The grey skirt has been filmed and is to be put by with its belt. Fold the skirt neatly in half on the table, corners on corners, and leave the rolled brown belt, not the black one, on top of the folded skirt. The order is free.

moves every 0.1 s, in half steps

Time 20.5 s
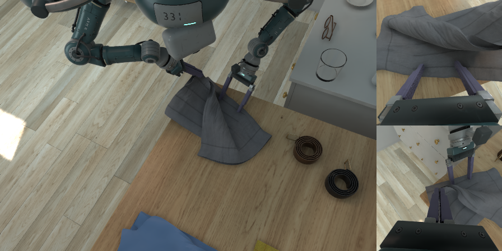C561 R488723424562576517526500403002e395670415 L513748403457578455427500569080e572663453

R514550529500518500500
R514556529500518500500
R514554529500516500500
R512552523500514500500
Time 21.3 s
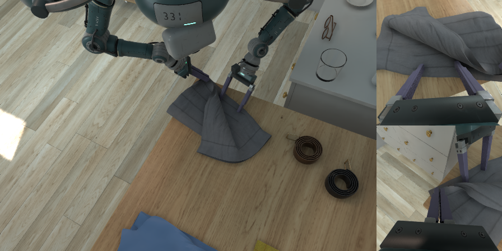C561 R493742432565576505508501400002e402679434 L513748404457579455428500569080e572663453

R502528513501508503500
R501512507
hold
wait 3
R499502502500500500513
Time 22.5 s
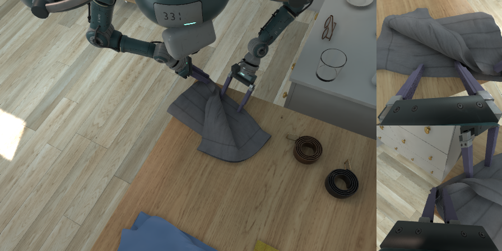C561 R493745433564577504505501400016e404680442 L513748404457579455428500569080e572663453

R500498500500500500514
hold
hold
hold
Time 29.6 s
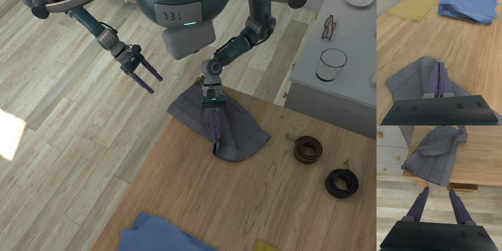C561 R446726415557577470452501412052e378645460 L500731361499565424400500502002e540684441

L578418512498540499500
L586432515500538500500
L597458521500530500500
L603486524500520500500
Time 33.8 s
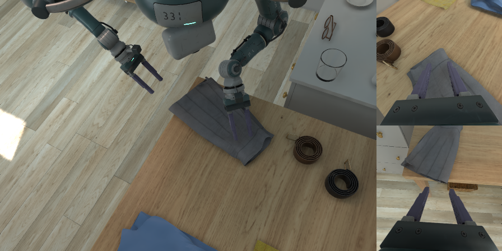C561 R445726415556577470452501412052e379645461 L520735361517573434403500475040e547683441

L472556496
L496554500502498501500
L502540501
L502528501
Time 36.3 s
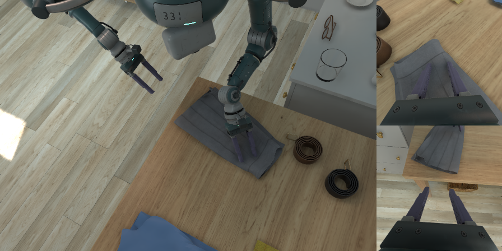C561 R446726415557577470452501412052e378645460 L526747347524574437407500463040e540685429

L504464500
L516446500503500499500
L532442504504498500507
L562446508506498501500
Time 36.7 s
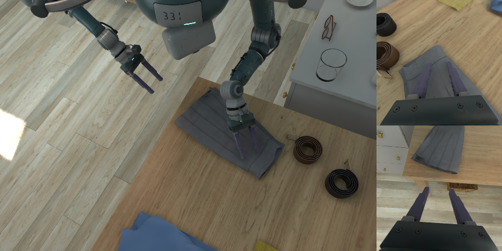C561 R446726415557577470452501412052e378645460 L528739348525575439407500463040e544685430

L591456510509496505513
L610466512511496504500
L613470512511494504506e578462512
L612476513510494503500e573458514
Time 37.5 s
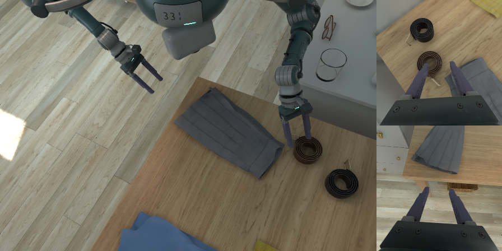C561 R446726415557577470452501412052e378645460 L569729352523584451409500458056e572669434

L597516512510494506500e538460498
L568528509
L536538505
L511530504501500498500
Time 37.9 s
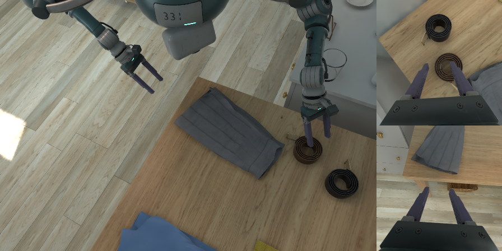C561 R446726415557577470452501412052e378645460 L583733354522587455411500455056e576664434

hold
L500502500
hold
hold
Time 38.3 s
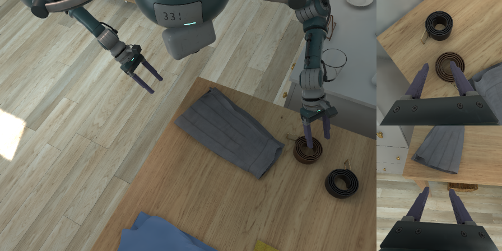C561 R446726415557577470452501412052e378645460 L583735354523586455410500455056e576665433

L502512504
L503524506
L503530506
L501530503
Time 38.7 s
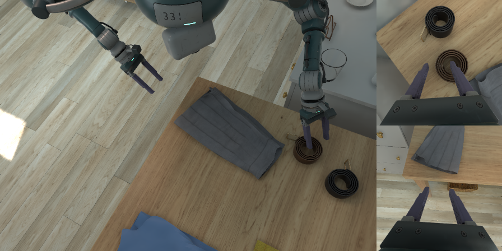C561 R446726415557577470452501412052e378645460 L584739355523586455411500455056e575666433

L500528500
L500526500500500500464
L498516499
L497510501
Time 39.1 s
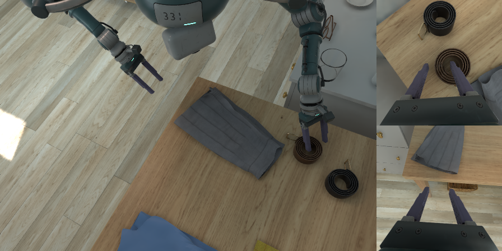C561 R446726415557577470452501412052e378645460 L584743355523586455411500455053e573668432

hold
L497502501
L497500498
hold
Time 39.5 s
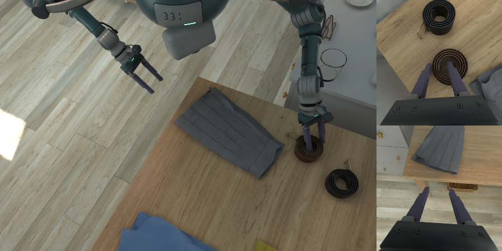C561 R446726415557577470452501412052e378645460 L583744355523587455411500455041e572669432

L497498498
L498494499
L498478499
L501458498
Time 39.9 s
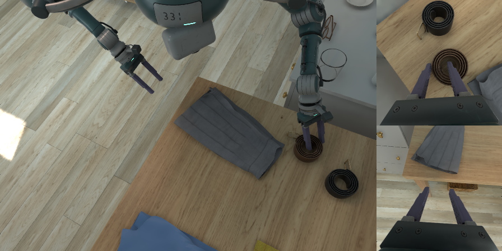C561 R445726415557577470452501412052e378645460 L582741355523586455411501455041e573668432

L503438499e524474511
L500430500e524470511
L500448500
hold
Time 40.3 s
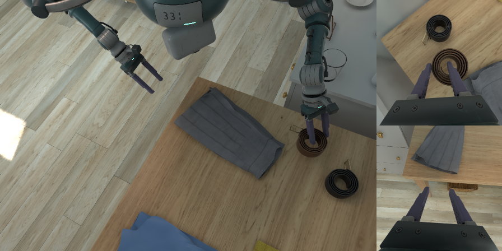C561 R446726415557577470452501412052e378645460 L583731355523587455410500455041e577663434

L500496500
hold
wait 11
L475494507500510500500
L445490515500520500500
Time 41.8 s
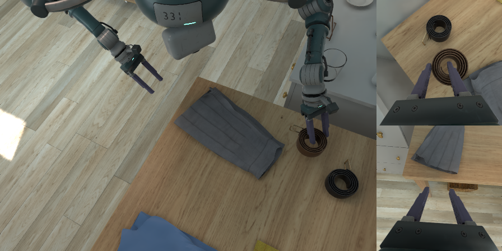C561 R446726415557577470452501412052e378645460 L582730355522586455410500457041e577663435

L414486525500532500500
L395484530500540500500e501492526
L384486533500544500500e501494523
L381488536501544503500e497500517
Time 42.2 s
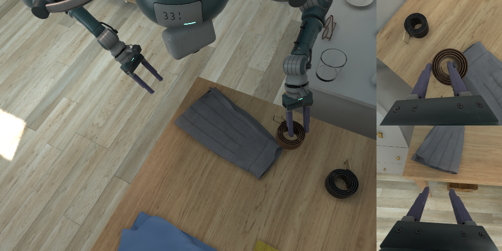C561 R446726415557577470452501412052e378645460 L563728360511586451402501480041e578661439

L383494535501544503500e496504511
L383498535501546503500e492512507
L382504537500546500500
L383508535500544500500
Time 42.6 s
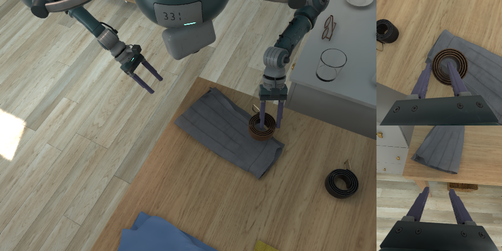C561 R446726415557577470452501412052e378645460 L541727367496587450400501509041e576664441

R500500500 L382512537500544500500
L386518534501542503500e468534496
L410530529501534503500
L441544519499524502500
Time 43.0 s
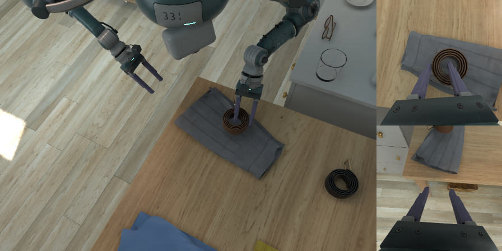C561 R445726415556577470452501412052e378645461 L520731374483587453406500535041e570670440

L471548511
L489542503
L498532499502500501500
L501528498502500501515
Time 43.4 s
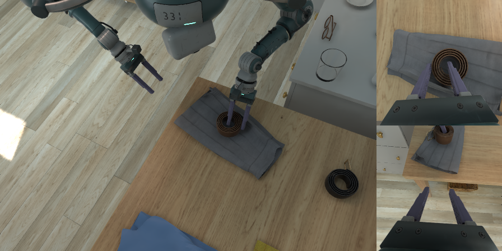C561 R446726415557577470452501412052e378645460 L516739375480586454408501540041e567673440

L502518501
hold
hold
hold
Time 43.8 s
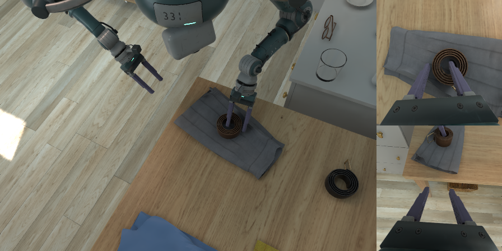C561 R446726415557577470452501412052e378645460 L517741375480587454408500540054e566673440

L502500501
hold
hold
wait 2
L503500499
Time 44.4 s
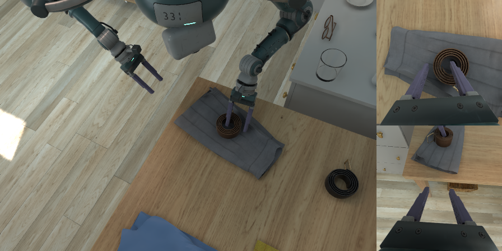C561 R446726415557577470452501412052e378645460 L517741375480587454408500540056e566673440

L505498499
L505486499
L504474498
L500464496
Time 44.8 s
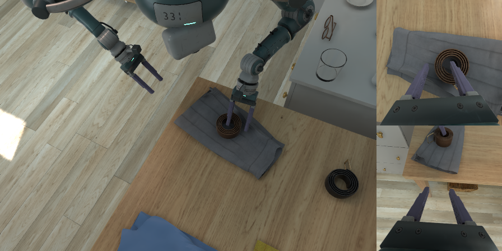C561 R446726415557577470452501412052e378645460 L517739375480587454408500540056e568672439

L500458491e507494495
L499448477
L500440459
L499430444
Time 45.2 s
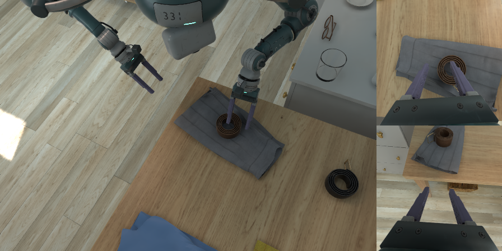C561 R446726416557577470452501412052e378645460 L517730371480587454408500540056e569671436

L500428440
L499438449
L499452461e494504462
L501472478
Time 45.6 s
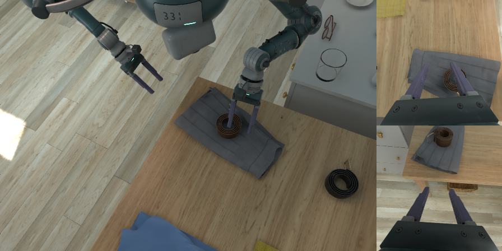C561 R446726415557577470452501412052e378645460 L518718361480587454408500540056e570671426

hold
hold
hold
hold
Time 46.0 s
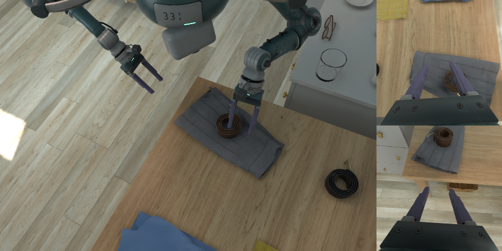C561 R446726415557577470452501412052e378645460 L518716360480587454408500540056e569671425

hold
hold
hold
hold
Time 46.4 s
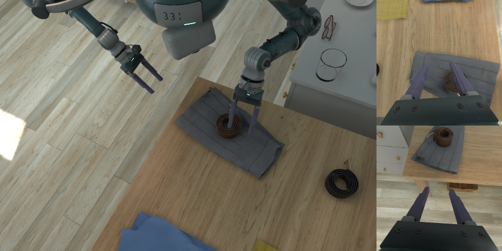C561 R446726415557577470452501412052e378645460 L518716360480587454408500540056e569671425

hold
hold
hold
hold
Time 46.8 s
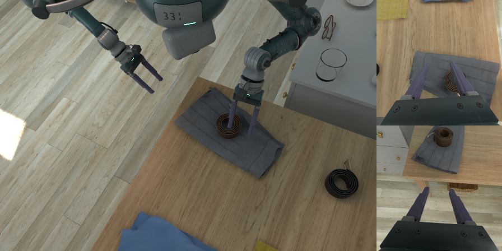C561 R446726415557577470452501412052e378645460 L518716360480587454408500540056e569671425

done
